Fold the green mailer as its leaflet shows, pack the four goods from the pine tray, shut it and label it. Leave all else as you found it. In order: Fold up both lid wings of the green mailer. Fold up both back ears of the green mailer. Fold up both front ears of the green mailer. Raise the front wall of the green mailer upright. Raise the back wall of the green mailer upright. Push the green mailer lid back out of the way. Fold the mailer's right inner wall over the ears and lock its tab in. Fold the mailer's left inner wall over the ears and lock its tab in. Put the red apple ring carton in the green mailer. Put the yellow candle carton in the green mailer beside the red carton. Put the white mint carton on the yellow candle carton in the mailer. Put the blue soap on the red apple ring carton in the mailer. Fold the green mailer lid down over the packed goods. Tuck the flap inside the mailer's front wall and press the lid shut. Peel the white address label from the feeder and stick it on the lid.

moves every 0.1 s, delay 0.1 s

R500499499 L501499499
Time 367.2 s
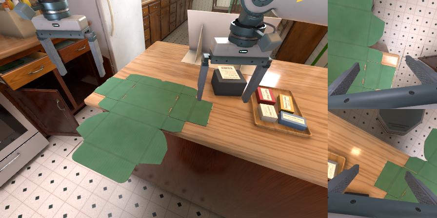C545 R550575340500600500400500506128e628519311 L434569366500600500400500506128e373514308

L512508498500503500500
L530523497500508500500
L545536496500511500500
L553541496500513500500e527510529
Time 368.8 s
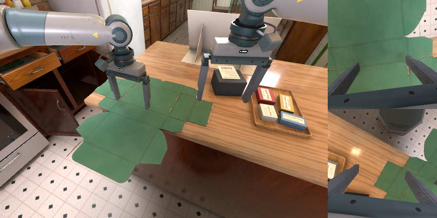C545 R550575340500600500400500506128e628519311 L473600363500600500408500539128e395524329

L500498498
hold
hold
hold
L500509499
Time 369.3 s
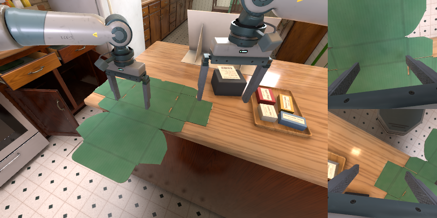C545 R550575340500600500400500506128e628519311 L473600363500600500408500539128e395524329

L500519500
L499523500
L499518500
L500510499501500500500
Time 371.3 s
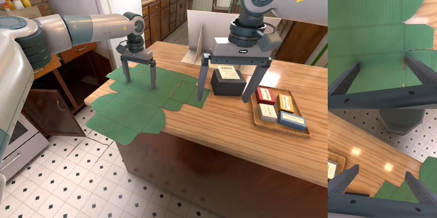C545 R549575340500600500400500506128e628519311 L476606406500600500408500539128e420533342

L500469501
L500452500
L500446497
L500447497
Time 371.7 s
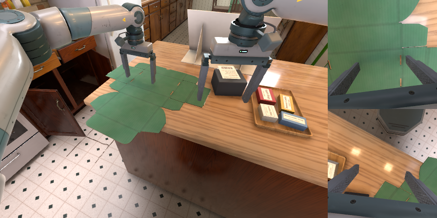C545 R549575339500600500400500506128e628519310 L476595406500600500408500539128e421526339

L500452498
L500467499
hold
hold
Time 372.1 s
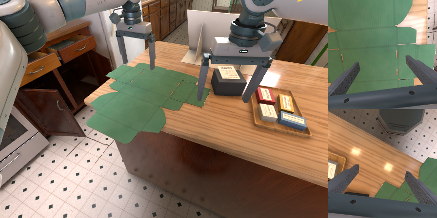C545 R549575340500600500400500506128e628519311 L476580406500600500408500539128e423521339

hold
hold
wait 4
R499498499 L499498499
R499495499e499497501 L499495498e505495501
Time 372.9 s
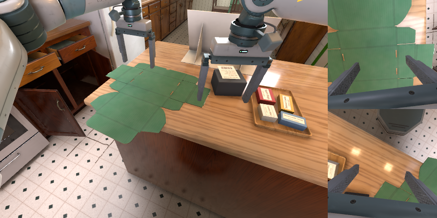C545 R549575340500600500400500506128e628519311 L476580406500600500408500539128e423520339

R499489499e499491501 L499489498e505489501
R500483499e500486501 L500483498e504484501
R500478498e499482502 L500477498e505482502
R500474499e499479501 L499473499e505480502
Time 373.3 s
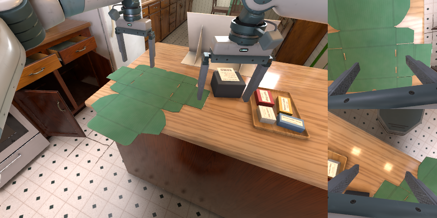C545 R549574340500600500400500506128e628518311 L476579405500600500408500539128e423519338

R499473499e499478501 L499473499e505479502
R499474499e499478501 L500475499e505479502
R500476499e499479502 L500477498e505480502
R500478499e500480502 L500478499e504481502
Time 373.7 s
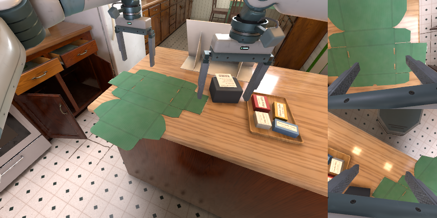C545 R549573340500600500400500506128e628518310 L476578405500600500408500539128e423519338

R500476499e499478501 L499475499e504479502
R500476499e499478501 L499475499e504479502
R499476499e499479501 L499476498e504479502
R499477498e499480502 L500478498e504481502
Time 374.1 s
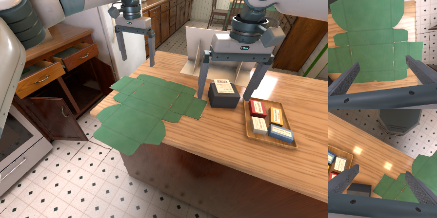C545 R549573340500600500400500506128e628518310 L476578405500600500408500539128e423519338

R499478498e499480502 L500478498e504480502
R500478499e500480502 L500478499e504480502
R500476499e500478501 L499476499e505479502
R500476499e499479501 L499476499e505480502
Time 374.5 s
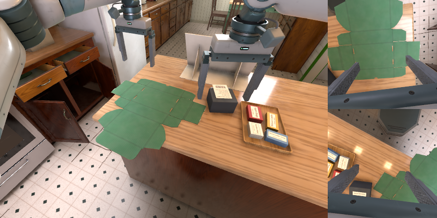C545 R549573339500600500400500506128e628518310 L476578406500600500408500539128e423519338

R499477499e499480501 L499476498e505481502
R499480499e499482502 L500479498e504482502
R499478499e499481502 L500479498e504481502
R500479498e500481502 L499479499e504481502
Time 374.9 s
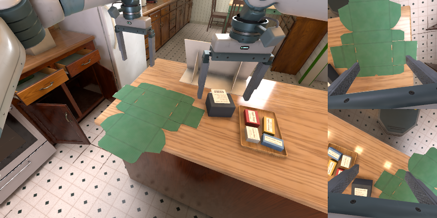C545 R549573340500600500400500506128e628518310 L476578405500600500408500539128e423519338

R500476498e500479501 L499477499e505480502
R500477498e500479501 L499477498e505481502
R499478499e499480502 L500478498e505482502
R499478499e499481502 L500478498e505482502
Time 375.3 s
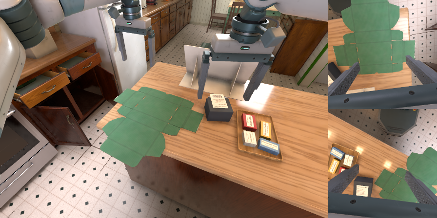C545 R549573339500600500400500506128e628518310 L476578405500600500408500539128e423519338

R499479499e499481502 L500479499e505482502
R500479499e500481502 L499479498e505482502
R500481499e500482502 L499481498e504483502
R500485498e500484502 L499485498e503485503
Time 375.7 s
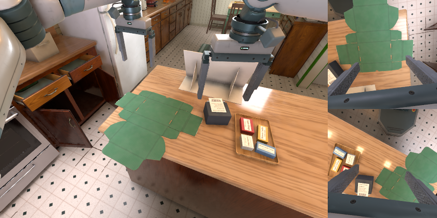C545 R549573339500600500400500506128e628518310 L476578405500600500408500539128e423519338

R499491498e500490502 L500490498e504491504
hold
hold
L499499499
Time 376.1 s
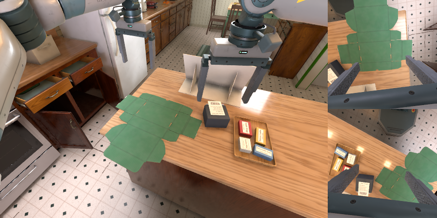C545 R549575339500600500400500506128e628519310 L476580405500600500408500539128e423520338

hold
hold
hold
B501502498
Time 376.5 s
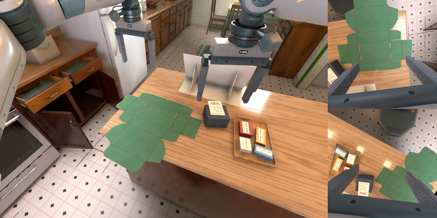C545 R549575339500600500400500506128e628519310 L476580405500600500408500539128e423520338

B505509493
B511519485
R497499501 B517528476
B522536469
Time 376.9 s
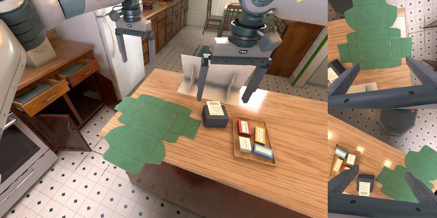C545 R549575340500600500400500506128e626519312 L475580406500600501408500539128e421520339

B526544464
B530549460
B533553456
B534555453
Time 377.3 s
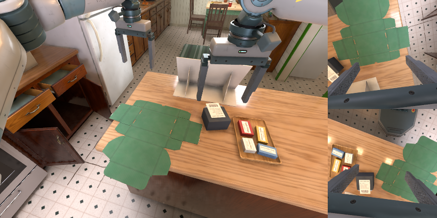C545 R549575340500600500400500506128e628519311 L476580406500600500408500539128e423520339

B534555452
B533553454
B532551457
B529547460
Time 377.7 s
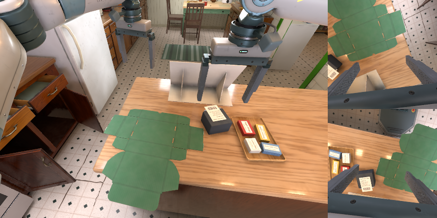C545 R550575339500600500400500506128e629519310 L476580405500600500408500539128e423520338

B525541465
B520534471
B515526478
B510517486
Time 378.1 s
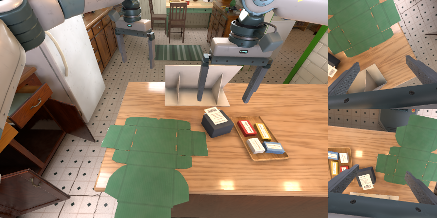C545 R550575339500600500400500506128e629519309 L476580405500600500408500539128e424520337

hold
hold
hold
hold
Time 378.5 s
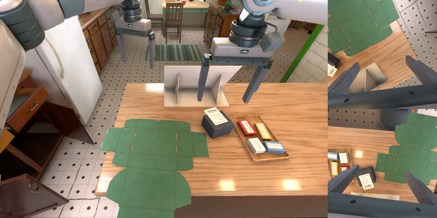C545 R549575339500600500400500506128e628519310 L476580405500600500408500539128e422520338

hold
hold
hold
hold
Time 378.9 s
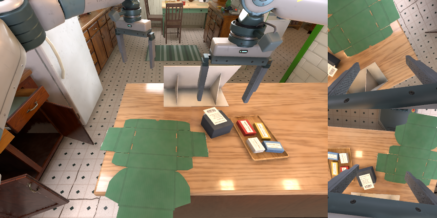C545 R549575339500600500400500506128e628519310 L476580405500600500408500539128e423520338

hold
hold
hold
hold
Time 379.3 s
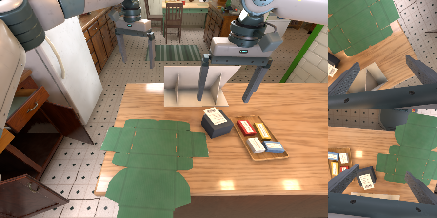C545 R549575339500600500400500506128e628519310 L476580405500600500408500539128e422520338

R501499517498516501460 L494511483501484500460e484497495
R502499535496531502460 L489523467502468500460e465496489
R503500547495542503460 L483532455503456500460e455496485
R503500551495546504500 L482535451503453500460
